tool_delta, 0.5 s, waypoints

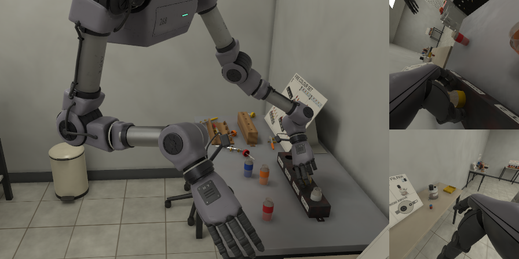R 106 509 621, 45 88 13, 27 0 -96, 96, tips 15 -12 123, 26 105 124, 5 106 125, -16 106 122, -40 102 103. L 429 760 1224, 41 91 -12, 27 1 96, 54, tips 15 -14 124, 24 -87 125, 5 -79 125, -11 -40 66, -27 -38 59. Base. Camera 826, 1 42 91, 100 -1 0

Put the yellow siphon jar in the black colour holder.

R500500500t500500500i500500500r500500500 L505502456500500501491t500492500i500504500m500503499r500500498l500500498 B500500500
